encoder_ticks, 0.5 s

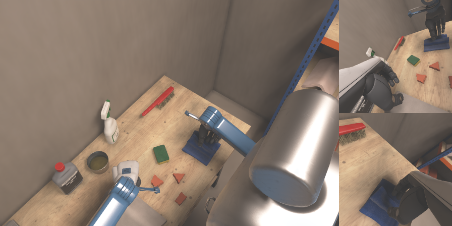R joints -13 12 3 124 -4 -110 83, 446 -359 67, -3 35 -94, 8 -93 -35, 38, tips 21 36 177, 30 97 179, 6 94 177, -18 94 173, -40 98 155. L joints 59 50 -89 129 34 -56 44, 532 74 194, 0 0 -100, -71 70 0, 37, tips 21 -37 177, 30 -96 179, 6 -95 178, -18 -96 172, -39 -99 155. Torso joints 674. Camera 123 358 1401, 35 -46 -82, -79 -62 1
1902,2186,2086,3459,2002,799,2993,38,21,36,177,30,97,179,6,94,177,-18,94,173,-40,98,155,2714,2621,1030,3513,2434,1416,2554,37,21,-37,177,30,-96,179,6,-95,178,-18,-96,172,-39,-99,155,674

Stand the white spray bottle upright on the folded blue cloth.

1905,2187,2088,3467,2003,789,2990,43,21,34,177,30,98,177,6,99,178,-18,99,173,-39,102,155,2714,2621,1030,3513,2434,1416,2554,37,21,-37,177,30,-96,179,6,-95,178,-18,-96,172,-39,-99,155,674
